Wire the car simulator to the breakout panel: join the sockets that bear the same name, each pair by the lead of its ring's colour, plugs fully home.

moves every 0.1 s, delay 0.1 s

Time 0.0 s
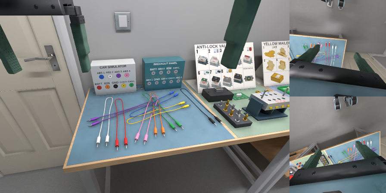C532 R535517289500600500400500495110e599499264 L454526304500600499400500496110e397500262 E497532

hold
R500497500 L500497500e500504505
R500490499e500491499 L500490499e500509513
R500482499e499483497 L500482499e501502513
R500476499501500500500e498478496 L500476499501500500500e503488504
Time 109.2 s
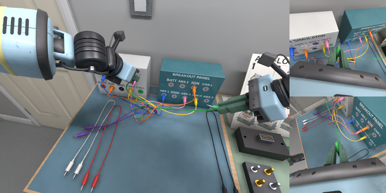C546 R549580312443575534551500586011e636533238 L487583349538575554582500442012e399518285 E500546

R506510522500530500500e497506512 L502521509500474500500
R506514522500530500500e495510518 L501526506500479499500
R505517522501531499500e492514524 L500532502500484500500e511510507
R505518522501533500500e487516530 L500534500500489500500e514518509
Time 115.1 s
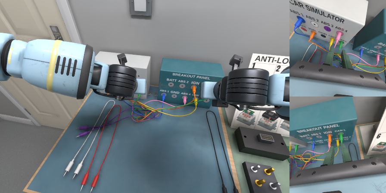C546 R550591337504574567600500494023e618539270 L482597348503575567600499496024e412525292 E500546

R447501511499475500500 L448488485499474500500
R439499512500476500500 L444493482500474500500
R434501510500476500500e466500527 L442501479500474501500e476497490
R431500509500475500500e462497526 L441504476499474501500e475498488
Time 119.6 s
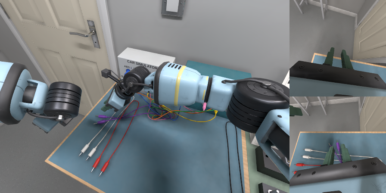C546 R452613338434574511516500599023e556559295 L414603315439574527540500592024e382528278 E500546

R503519500
R501512501
R499505500
hold
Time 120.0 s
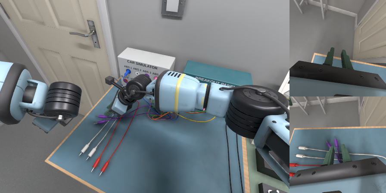C546 R453620338434574511517500599023e556563294 L414603315439574527540500592024e382528278 E500546

R500500500
hold
R500501500
R496502500
R491505501500499500500
R487510502
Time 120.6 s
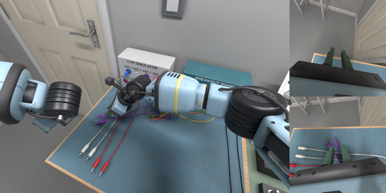C546 R453620338434574511516500599023e555564294 L414603315439574527540500592024e382528278 E500546

R485515502500499500500
R486516501500499500500
R489515501
R494512501
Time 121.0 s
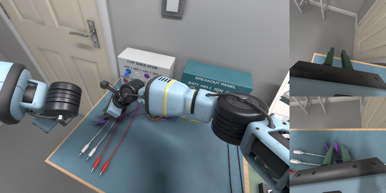C546 R447626339434574510515500599023e548568292 L414603315439574527540500592024e382528278 E500546

R498508501
hold
R500504500500500500477
hold
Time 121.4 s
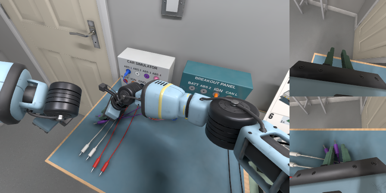C546 R445629339433574510515500599023e545570292 L414602315439574527540500592024e382528279 E500546

hold
hold
hold
hold
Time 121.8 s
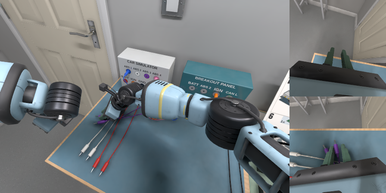C546 R445629339433574509514501599017e545570292 L414603315439574527540500592024e382528279 E500546

R501504502
hold
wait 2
R502498502
R504491501
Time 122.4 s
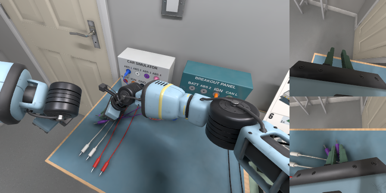C546 R445629339433574509515500599011e545570292 L414603315439574527540500592024e382528279 E500546

R515477497
R530468492
R548463488
R561464485 L502501500500499500500
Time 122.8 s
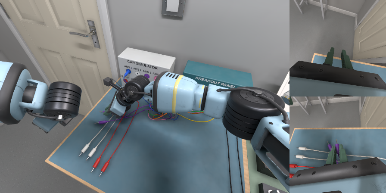C546 R454618337434574510515499599011e555565294 L414603315439574527540500592024e382528278 E500546

R569468483e574475492 L510505502500493500500
R571474482 L521509504500485500500
R567484483 L538513514500480500500
R561493484 L554517523500478500500
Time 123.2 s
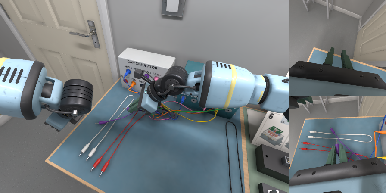C546 R483606330434574511515499599011e586555291 L420605317435574518526500597024e388530283 E500546

R547498488 L558519526500479500500
R529500493 L551518524500482500500e561522520
R517500495 L545518523500483499500e562513513
R510500496 L539517519500483499500e557515508
